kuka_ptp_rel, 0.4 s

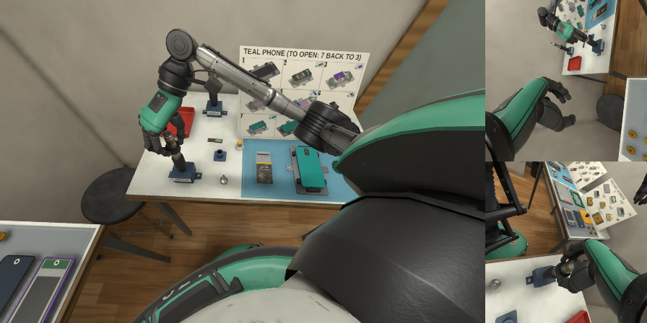R joints 55 31 -44 100 88 -92 -52, 431 -52 955, 0 -1 -100, -28 96 -1, 28, tips 15 24 124, 24 67 125, 6 67 125, -10 43 56, -22 42 51. L joints 54 87 -29 114 111 -68 -58, 458 310 1115, 41 10 -91, -24 97 -1, 32, tips 15 -23 124, 24 -70 125, 6 -71 125, -10 -40 66, -21 -39 59. Torso joints 268. Base. Head -32 51. Camera 106 -40 1310, 45 -33 -83, -53 -85 5

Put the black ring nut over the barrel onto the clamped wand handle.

R: PTP_REL {A1 -1.53, A2 0.17, A3 -0.64, A4 -0.54, A5 -1.05, A6 1.35, A7 -1.52}
R: GRIP(12.9)
L: PTP_REL {A1 0.01, A2 -0.08, A3 -0.01, A4 -0.04, A5 -0.06, A6 -0.05, A7 0.01}
L: GRIP(32.9)
